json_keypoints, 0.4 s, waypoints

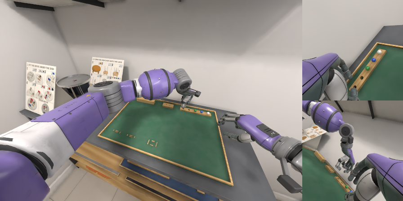R 536 -108 113, 44 43 -79, 57 55 62, 26, tips 15 26 124, 24 67 125, 6 68 125, -10 40 66. L 685 57 66, 2 2 -100, -96 28 -1, 12, tips 17 -28 106, 18 -66 108, 6 -44 74, -10 -40 66. Base. Head 26 36. Camera 180 38 432, 73 35 -58, 43 -90 0
{"right": {"points": [482.3, -159.7, 207.5, 522.6, -120.7, 99.0, 548.5, -95.8, 127.2], "thumb": [14.8, 26.4, 124.4], "index": [23.6, 66.6, 124.9], "middle": [5.9, 67.6, 124.7], "ring": [-9.8, 40.4, 65.9]}, "left": {"points": [682.3, 54.1, 185.7, 669.3, 61.2, 65.5, 700.3, 52.1, 65.9], "thumb": [17.1, -27.5, 106.3], "index": [17.6, -66.4, 108.0], "middle": [6.5, -43.5, 74.2], "ring": [-9.7, -40.1, 65.6]}, "base": [0.0, 0.0, 0.000], "head": [0.448, 0.620]}

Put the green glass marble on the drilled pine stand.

{"right": {"points": [483.4, -160.3, 207.4, 522.9, -121.1, 98.6, 548.9, -96.3, 126.5], "thumb": [15.2, 26.3, 123.9], "index": [23.6, 66.8, 125.0], "middle": [5.9, 67.0, 125.0], "ring": [-9.8, 40.3, 66.6]}, "left": {"points": [724.4, 6.5, 156.1, 709.4, 11.0, 36.1, 739.8, 2.0, 36.1], "thumb": [17.9, -28.0, 106.6], "index": [17.0, -65.4, 108.0], "middle": [6.5, -43.5, 73.3], "ring": [-9.8, -40.4, 65.0]}, "base": [-0.2, -0.3, 0.000], "head": [0.446, 0.620]}
